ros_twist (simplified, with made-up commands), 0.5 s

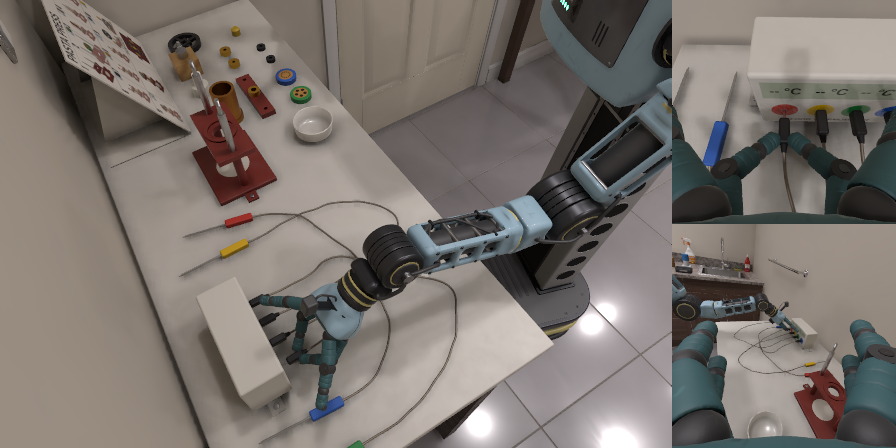R 542 -240 348, 13 99 -7, 97 -11 20, 112, tips 19 -66 131, 19 66 131, -19 66 131, -19 -66 131. L 692 346 63, 75 24 -62, 30 -95 0, 112, tips 19 92 115, 19 -92 115, -19 -11 129, -19 11 129. Base. Camera 647 591 757, -8 -55 -83, -97 22 -5

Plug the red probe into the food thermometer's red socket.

right_twist: {linear: {x: 0.000, y: 0.000, z: 0.000}, angular: {x: 0.00, y: 0.00, z: 0.00}}
right_gripper: {position: 0.112}
right_thumb: {thumb_x: 0.000, thumb_y: 0.000, thumb_z: 0.000}
right_index: {index_x: 0.000, index_y: 0.000, index_z: 0.000}
right_middle: {middle_x: 0.000, middle_y: 0.000, middle_z: 0.000}
right_ring: {ring_x: 0.000, ring_y: 0.000, ring_z: 0.000}
left_twist: {linear: {x: 0.018, y: 0.005, z: -0.006}, angular: {x: 0.00, y: 0.00, z: 0.00}}
left_gripper: {position: 0.112}
left_thumb: {thumb_x: 0.000, thumb_y: 0.000, thumb_z: 0.000}
left_index: {index_x: 0.000, index_y: 0.000, index_z: 0.000}
left_middle: {middle_x: 0.000, middle_y: 0.000, middle_z: 0.000}
left_ring: {ring_x: 0.000, ring_y: 0.000, ring_z: 0.000}
cmd_vel: {linear: {x: 0.000, y: 0.000}, angular: {z: 0.000}}
